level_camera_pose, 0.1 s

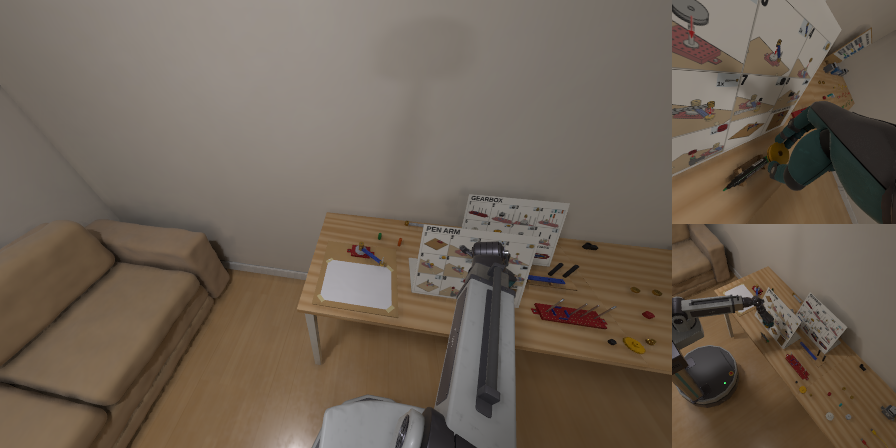R 556 723 438, 2 98 -21, 94 6 34, 26, tips 15 23 122, 23 64 123, 6 65 123, -8 29 64, -17 31 57. Base. Camera 872, 0 68 73, 100 0 0
R639681360502598479594506534026t500500500i500500500m500500500r500500500l500500500 B500500500

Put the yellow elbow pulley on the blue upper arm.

R624675366502597477592507538012t501517495i499492498m500492497r500500499l501500501
